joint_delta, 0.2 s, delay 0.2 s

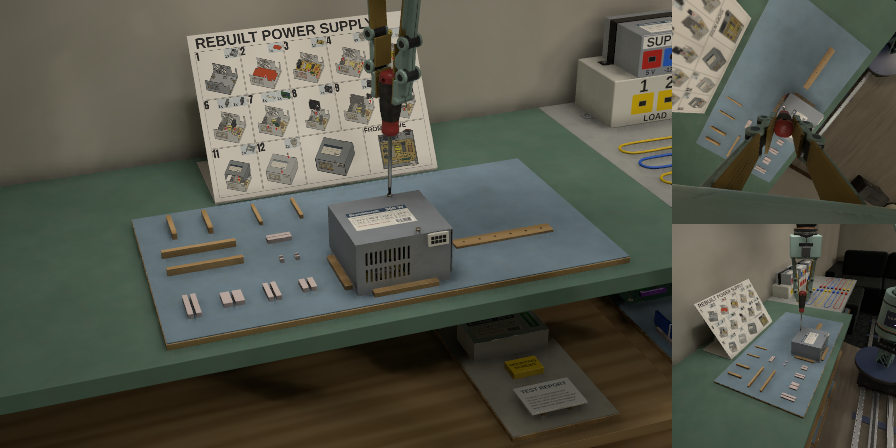R joints 13 41 68 1 69 121, 936 -212 283, 3 1 -100, -71 70 -2, 30. Torso joints 67. Base. Camera 914 1263 816, 7 -89 -46, -100 -6 -3

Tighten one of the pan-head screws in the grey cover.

R494498503487496834491
